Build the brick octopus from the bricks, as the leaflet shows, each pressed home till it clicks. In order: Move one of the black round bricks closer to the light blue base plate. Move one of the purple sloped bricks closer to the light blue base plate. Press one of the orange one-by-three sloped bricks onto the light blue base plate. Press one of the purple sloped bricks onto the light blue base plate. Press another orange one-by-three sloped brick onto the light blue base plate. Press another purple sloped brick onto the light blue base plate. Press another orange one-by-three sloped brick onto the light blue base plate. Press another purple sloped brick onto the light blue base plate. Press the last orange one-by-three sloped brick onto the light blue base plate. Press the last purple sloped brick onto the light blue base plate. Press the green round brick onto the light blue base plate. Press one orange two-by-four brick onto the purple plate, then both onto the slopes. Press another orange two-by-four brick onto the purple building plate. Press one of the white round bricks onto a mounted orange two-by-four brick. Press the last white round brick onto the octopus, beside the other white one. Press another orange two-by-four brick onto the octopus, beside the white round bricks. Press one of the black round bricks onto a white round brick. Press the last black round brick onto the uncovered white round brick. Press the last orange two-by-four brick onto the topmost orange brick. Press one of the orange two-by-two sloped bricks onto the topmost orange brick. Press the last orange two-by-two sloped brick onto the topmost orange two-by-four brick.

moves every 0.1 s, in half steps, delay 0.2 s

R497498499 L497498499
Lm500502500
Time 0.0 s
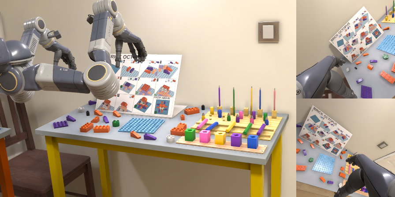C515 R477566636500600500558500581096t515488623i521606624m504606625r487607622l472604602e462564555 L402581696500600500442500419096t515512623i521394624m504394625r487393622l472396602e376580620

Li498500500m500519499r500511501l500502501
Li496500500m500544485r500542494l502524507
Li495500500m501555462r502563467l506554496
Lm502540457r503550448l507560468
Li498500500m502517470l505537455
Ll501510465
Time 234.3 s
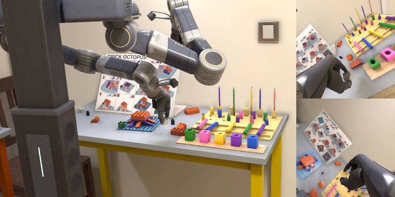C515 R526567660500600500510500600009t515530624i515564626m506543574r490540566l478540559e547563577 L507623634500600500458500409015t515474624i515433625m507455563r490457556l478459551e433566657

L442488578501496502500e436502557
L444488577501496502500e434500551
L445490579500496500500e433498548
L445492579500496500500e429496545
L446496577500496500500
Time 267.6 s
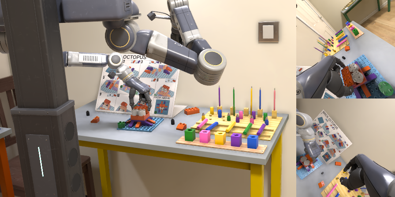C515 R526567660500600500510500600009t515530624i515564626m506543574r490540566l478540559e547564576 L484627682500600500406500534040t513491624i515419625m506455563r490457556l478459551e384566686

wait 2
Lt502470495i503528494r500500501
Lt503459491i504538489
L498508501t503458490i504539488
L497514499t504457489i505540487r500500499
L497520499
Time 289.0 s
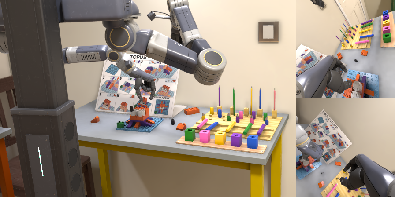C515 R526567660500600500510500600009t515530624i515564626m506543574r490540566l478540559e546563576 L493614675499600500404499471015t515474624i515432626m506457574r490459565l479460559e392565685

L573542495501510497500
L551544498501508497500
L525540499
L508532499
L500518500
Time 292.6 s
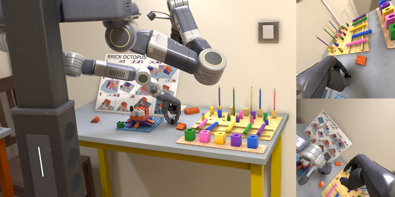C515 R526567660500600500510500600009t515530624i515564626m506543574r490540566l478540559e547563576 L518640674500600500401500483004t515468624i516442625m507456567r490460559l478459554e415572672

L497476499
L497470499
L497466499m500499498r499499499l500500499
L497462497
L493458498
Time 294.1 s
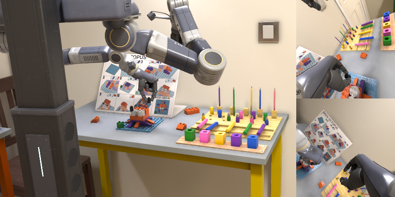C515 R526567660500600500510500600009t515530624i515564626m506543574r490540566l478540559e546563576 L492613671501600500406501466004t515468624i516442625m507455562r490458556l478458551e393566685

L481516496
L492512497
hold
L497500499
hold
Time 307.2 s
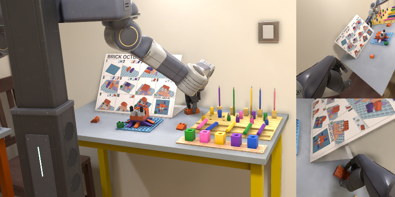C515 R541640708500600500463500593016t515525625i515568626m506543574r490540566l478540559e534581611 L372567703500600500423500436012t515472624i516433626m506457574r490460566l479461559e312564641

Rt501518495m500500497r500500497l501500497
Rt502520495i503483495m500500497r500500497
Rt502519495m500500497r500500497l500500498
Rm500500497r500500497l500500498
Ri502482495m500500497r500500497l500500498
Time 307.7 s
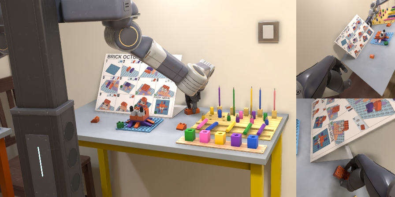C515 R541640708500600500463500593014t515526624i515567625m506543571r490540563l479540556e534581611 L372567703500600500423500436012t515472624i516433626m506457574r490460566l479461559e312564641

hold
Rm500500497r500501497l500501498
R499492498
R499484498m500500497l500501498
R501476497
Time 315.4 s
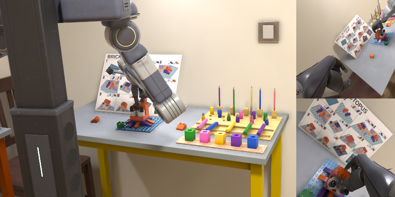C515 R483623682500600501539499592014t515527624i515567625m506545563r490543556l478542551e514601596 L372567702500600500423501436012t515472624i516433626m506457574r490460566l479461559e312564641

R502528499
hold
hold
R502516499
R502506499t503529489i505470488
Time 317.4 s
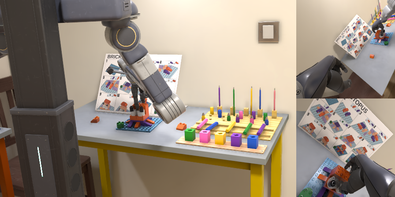C515 R484622682500600500539500592025t515519624i515574625m506543574r490540565l478539557e513601596 L372567703500600500423500436012t515472624i516433626m506457574r490460566l479461559e312564641

R501470497l500500502
R501474497l500500501
R497478499
R486474503
R469470508500498500500t500498500i500502500
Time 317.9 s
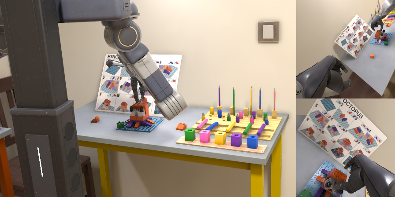C515 R484614682500600500539500592025t515519624i515574625m506544574r490540566l479539560e515600601 L372567703500600500423500436012t515472624i516433626m506457574r490460566l479461559e312564641

R440484517500494500500e497482565
R413504525500492500500e483484573
R402518529500492500500e469488570
R399524528500490500500e461490565
R399526528502490499500e457488562
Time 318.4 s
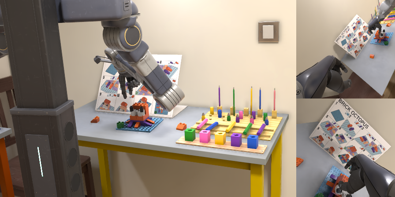C515 R468611687500600500535500594027t515518624i515576625m506544574r490540566l479539560e514596615 L372567703500600500423500436012t515472624i516433626m506457574r490460566l479461559e312564641

R402526529503490501500e454486559
R404528529501490502500e450486554
R407532525501490502500e448486548
R423538521501492502500
R446542515501494502500
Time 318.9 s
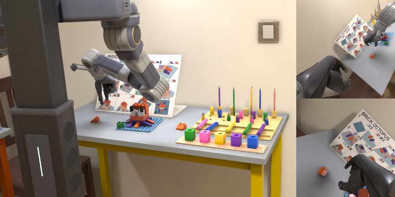C515 R440619695500600500526500597027t515518624i515576625m506544574r490540566l479539560e501593633 L372567703500600500423500436012t515472624i516433626m506457574r490460566l479461559e312564641

R472538506
R489530500
R497516499
R501506497
hold
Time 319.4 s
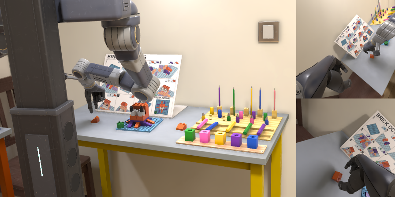C515 R429629699500600500523500597027t515518624i515576625m506544574r490540566l479539560e493592637 L372567703500600500423500436012t515472624i516433626m506457574r490460566l479461559e312564641

hold
R502512499
R502526499
R502532499
R504530499502502499500
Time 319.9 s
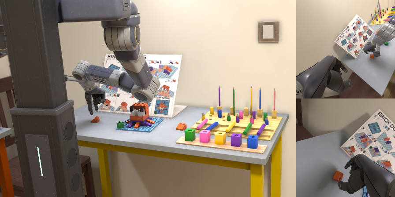C515 R429631699500600500522500597027t515518624i515576625m506544574r490540566l479539560e493593636 L372567703500600500423500436012t515472624i516433626m506457574r490460566l479461559e312564641

R501528497e499502498
R501524497500500500500
R502516499
R501512497
hold
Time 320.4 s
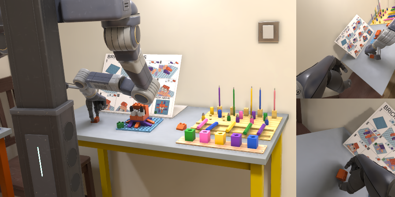C515 R429639699500600500523500597027t515518624i515576625m506544574r490540566l479539560e493594634 L372567703500600500423500436012t515472624i516433626m506457574r490460566l479461559e312564641

R501500497
Rt500505500i500496500
Ri500495500
Rt500505500
Rt500504500i500495500
Rt500504500i500495500
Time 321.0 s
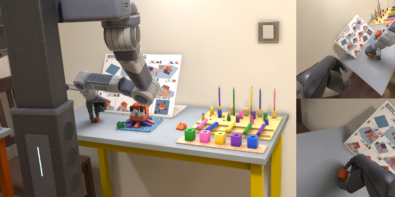C515 R429641699500600500523500597022t515521624i515573625m506544574r490540566l479539560e492595634 L372567703500600500423500436012t515472624i516433626m506457574r490460566l479461559e312564641

Rt500504500i500495500
Rt499500500i500499500
Rt500506499i500494499m500500499l500500499
Rt501513497i501487497m500500497r500500497l500500497
Rt502517495i502483495l501500497
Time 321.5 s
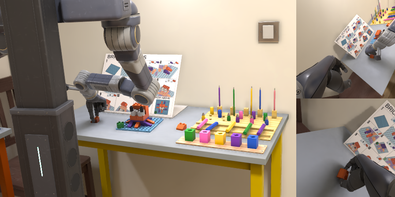C515 R429640699500600500523500597017t515524625i515569626m506544574r490540566l479539560e492595634 L372567703500600500423500436012t515472624i516433626m506457574r490460566l479461559e312564641

Rm500500497r500500497
Rt502518495i503482495m500500497r500500497l501501498
Rm500500497l501501498
Rt501518496m500500497r500500497l500500498
Rm500500497r500500497l500500498
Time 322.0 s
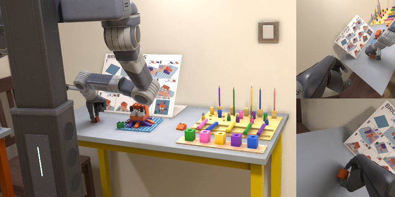C515 R429641699500600500523500597014t515526624i515567625m507544571r490540562l479539556e492595634 L372567703500600500423500436012t515472624i516433626m506457574r490460566l479461559e312564641

R501498497
R501492497m500500497r500501497l500501498
R501484497
R502476499
R502472499m500501498r499501499l500501499
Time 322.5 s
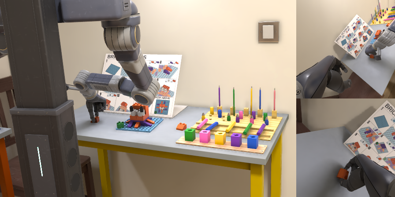C515 R429640699500600500523500597014t515526625i516567626m507544566r491541558l479540553e492595634 L372567703500600500423500436012t515472624i516433626m506457574r490460566l479461559e312564641

R501468497
R501464497
R509456495
R521448492500502500500
R545448485500504500500e530494495
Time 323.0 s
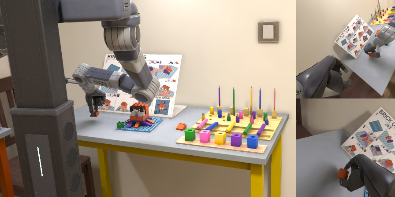C515 R429632699500600500523500597015t515526625i516567626m507545563r490542556l478541551e493593636 L372567703500600500423500436012t515472624i516433626m506457574r490460566l479461559e312564641

R570452477500506500500e546500480
R587460470500508500500e549510462
R595468468500508500500e548514451
R595472469499508498500e546514446
R595474469499510498500e540512444
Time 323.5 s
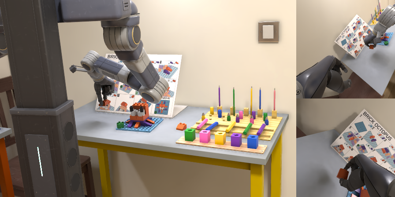C515 R441620695500600500527500596015t515526625i516567626m507545563r490542556l478541551e502593631 L372567703500600500423500436012t515472624i516433626m506457574r490460566l479461559e312564641

R595474468500510500500e537510441
R593476468500508500500e535508441
R582488473497506499500
R567502478499506498500
R542516486500504500500
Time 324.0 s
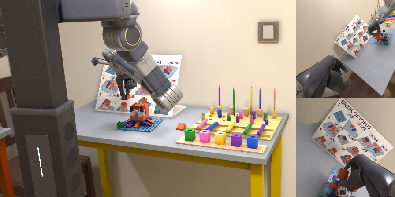C515 R470612686500600501535499594015t515526625i516567626m507545563r490542556l478541551e513597614 L372567703500600500423501436012t515472624i516433626m506457574r490460566l479461559e312564641

R519522493
R506514498
R501504497
R501500497
Rt503518495r500501499
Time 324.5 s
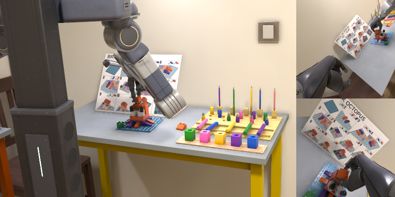C515 R480615684500600500538500593015t515526625i516567626m507545563r490542556l478541551e514600604 L372567703500600500423500436012t515472624i516433626m506457574r490460566l479461559e312564641

hold
R499502498
R500506500
R500508500500498500500
R501508497
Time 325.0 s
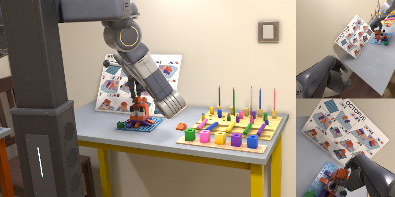C515 R480616684500600500538500593015t516526625i516567626m507545563r490543556l478541551e514600604 L372567703500600500423500436012t515472624i516433626m506457574r490460566l479461559e312564641

R501506497
hold
R502502499500498500500
R502502499500494500500
R502500499500500500500
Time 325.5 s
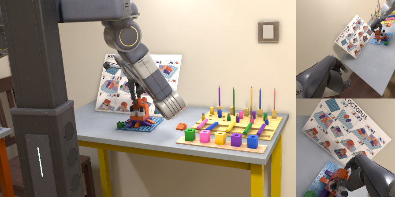C515 R480617684500600500537500593015t516526625i516567626m507545563r490543556l478541551e514600603 L372567703500600500423500436012t515472624i516433626m506457574r490460566l479461559e312564641

R503500497500508500500
R502500495500508500500
Rt501518495
R499500496502498499500
R496500495502492499500
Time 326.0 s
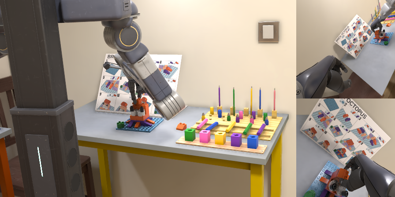C515 R480617684500600500539500592015t516526625i516567626m507545563r490543556l478541551e513600603 L372567703500600500423500436012t515472624i516433626m506457574r490460566l479461559e312564641

R497502499500492500500
R498502501498498501500
R501500502500506500500
R503502503500510500500
R506502500e504496500
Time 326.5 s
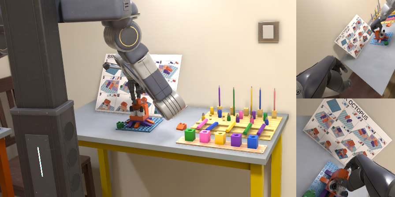C515 R480617684500600500536500593015t516526625i515567626m507545563r490543556l478541551e514600602 L372567703500600500423500436012t515472624i516433626m506457574r490460566l479461559e312564641

R507502495500498500500e508496493
R504502494500492500500
R502502493500490500500
R500502496500498500500
R497502499500504500500
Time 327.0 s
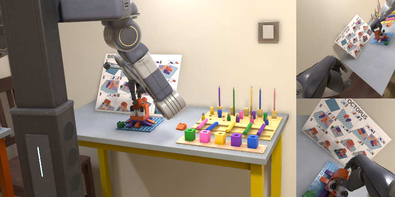C515 R480617684500600500537500593015t516526624i516567626m507545563r490543556l478541551e514600602 L372567703500600500423500436012t515472624i516433626m506457574r490460566l479461559e312564641

R497502499500504500500
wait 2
Rt502527491i504473490m500500501r500500501
R501504497t504537484i506464483
R501508497t504538483i506463482
R499514498t504538483i506462482m500500499r500501499
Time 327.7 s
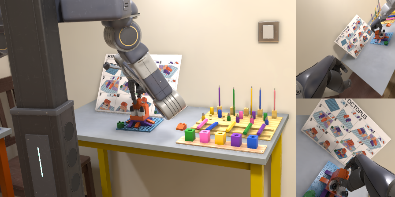C515 R480617684500600500538500593014t515526624i516567626m507545563r490543556l478541551e514600602 L372567703500600500423500436012t515472624i516433626m506457574r490460566l479461559e312564641

R499520498
R501520497
R502524499
R500528500
hold
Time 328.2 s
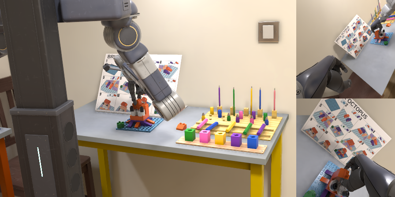C515 R480619684501600501538499593013t515528624i516567625m507545563r490543556l478541551e513600601 L372567702500600500423501436012t515472624i516433626m506457574r490460566l479461559e312564641

R502528499
hold
hold
R502516499
R502506499t503529489i504470488
R500504500t501510497i501489497
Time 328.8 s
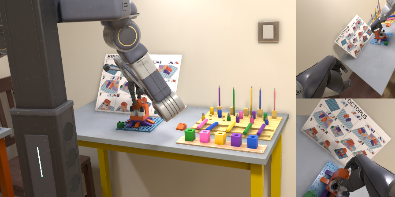C515 R480619684501600502538498593013t515528624i516567625m507545563r490543556l478541551e513601600 L371567702500600501423501436012t515472624i516433626m506457574r490460566l479461559e312564641

Rt499500500i499501500
R499506496t498498500i498502500
Rt499498500i499503500
Rt500497500i499503500
Rt500494500i499506500m500499505r500498504l500500503
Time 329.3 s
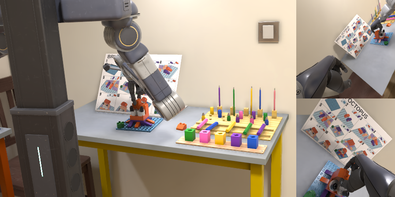C515 R480619684501600500538500593017t515525624i517569626m507545563r490543556l478541551e513601602 L372567703500600500423500436012t515472624i516433626m506457574r490460566l479461559e312564641

Rt500495500i499505500m500499506r500499503l500499503
Ri500501500m500500506r500498507l501498506
Ri500499500m500500506r500499504l500499503
Rm500500505r500500504l500500503
R501494497m500499504r500500502l500500502
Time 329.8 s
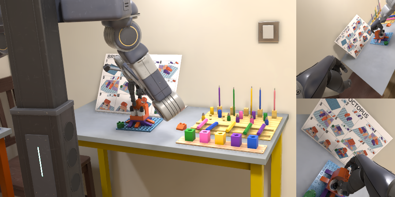C515 R480619684500600500537500593025t515519624i515575626m507544568r490542560l478540555e513601601 L372567703500600500423500436012t515472624i516433626m506457574r490460566l479461559e312564641

R501488497r500500502
R501480497
R501474497r500499502l501500501
R502468499e514488525
R499466498e515486527
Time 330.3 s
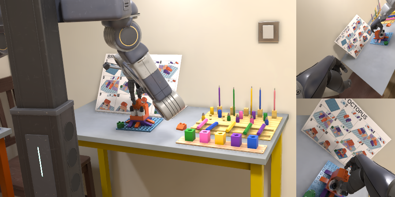C515 R480617684500600500537500593024t515519624i515574626m507543574r490541565l478540558e513600603 L372567703500600500423500436012t515472624i516433626m506457574r490460566l479461559e312564641

R499472498l500499501e511490522
R503478497
R510476492500492500500
R520472486500484500500t500498501i500502500
R535482480500476500500
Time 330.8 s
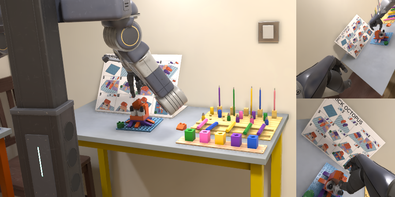C515 R480610684500600500537500593024t515519624i515574626m507543574r490540566l479539560e516597608 L372567703500600500423500436012t515472624i516433626m506457574r490460566l479461559e312564641

R544496474500468500500t500499500
R547508471501464502500
R547512471501464502500e513498422
R545514472500462500500
R544516474500462500500
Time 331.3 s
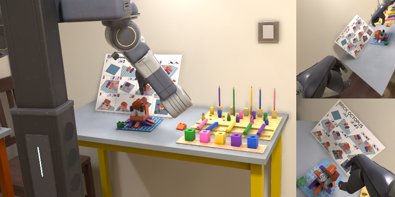C515 R488606679500600500517500599027t515517625i515576626m507543574r490540566l479539560e520597596 L372567703500600500423500436012t515472624i516433626m506457574r490460566l479461559e312564641

R544516474500462500500
R544514474500462500500
R542514475500462500500
R541514473500464500500
R541514473500464500500
